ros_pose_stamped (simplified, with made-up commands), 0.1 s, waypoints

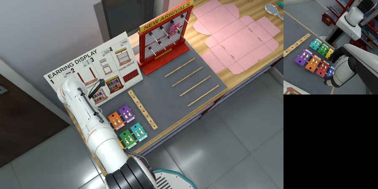R 607 9 114, 22 0 -98, -98 -1 -22, 70, tips 21 21 177, 33 112 178, 9 112 178, -14 57 94, -30 55 85. Base. Camera 309 -17 1096, 30 -20 -93, -56 -83 0
pose: {position: {x: 0.6065, y: 0.0088, z: 0.1140}, orientation: {x: -0.707, y: 0.698, z: -0.077, w: 0.078}}
gripper: {position: 0.0702}
thumb: {thumb_x: 0.0213, thumb_y: 0.0207, thumb_z: 0.1766}
index: {index_x: 0.0335, index_y: 0.1121, index_z: 0.1781}
middle: {middle_x: 0.0094, middle_y: 0.1124, middle_z: 0.1780}
ring: {ring_x: -0.0142, ring_y: 0.0567, ring_z: 0.0938}
little: {little_x: -0.0300, little_y: 0.0551, little_z: 0.0848}
base: {forward: 0.0000, left: 0.0000, turn_left: 0.000}

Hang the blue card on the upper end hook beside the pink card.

pose: {position: {x: 0.6010, y: 0.0682, z: 0.0851}, orientation: {x: -0.710, y: 0.703, z: -0.022, w: 0.028}}
thumb: {thumb_x: 0.0214, thumb_y: 0.0212, thumb_z: 0.1767}
index: {index_x: 0.0335, index_y: 0.1122, index_z: 0.1781}
ring: {ring_x: -0.0144, ring_y: 0.0575, ring_z: 0.0935}
little: {little_x: -0.0295, little_y: 0.0551, little_z: 0.0848}
base: {forward: 0.0000, left: -0.0001, turn_left: 0.000}
